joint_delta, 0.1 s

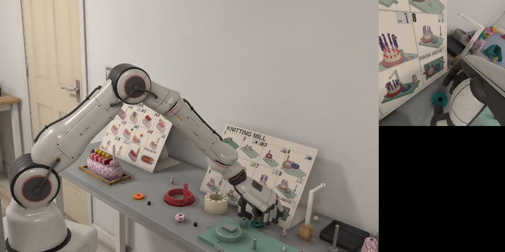R joints 40 41 94 -66 24 97, 589 -500 837, 21 2 -98, 7 -100 -1, 32, tips 22 30 158, 23 103 160, 9 62 105, -14 57 94, -30 56 85. Torso joints 520. Base. Camera -669 -732 1552, 89 36 -29, 39 -92 3

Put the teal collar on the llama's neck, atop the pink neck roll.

R500499501498498505499t500500500m500500500r500500500l500500500 B500500500
